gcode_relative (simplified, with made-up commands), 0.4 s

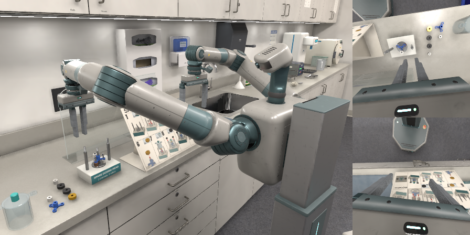R 435 79 235, 0 0 -100, 0 100 0, 128. L 553 596 199, 1 1 -100, -18 98 1, 26. Base. Camera -455 901 615, 73 -59 -34, -63 -78 0

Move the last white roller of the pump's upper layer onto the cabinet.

T2 G91 G1 X-1.8 Y-22.8 Z-30.0
